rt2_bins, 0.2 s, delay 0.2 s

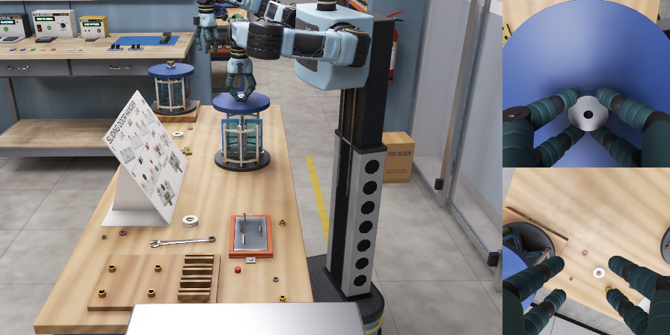R 366 -410 321, 2 2 -100, -26 96 1, 40, tips 19 -28 131, 19 28 131, -19 28 131, -19 -29 131. L 331 -38 236, 0 -1 -100, -96 26 0, 14, tips 20 16 129, 19 -14 130, -19 -9 129, -19 11 129. Base. Camera 732 1530 755, -24 -87 -44, -96 27 -1

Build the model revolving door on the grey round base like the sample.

0 128 128 128 128 128 128 163 128 128 128 128 128 128 128 128 128 128 128 128 128 128 116 128 128 128 255 128 128 128 128 129 128 128 128 128 128 128 128 128 128 128
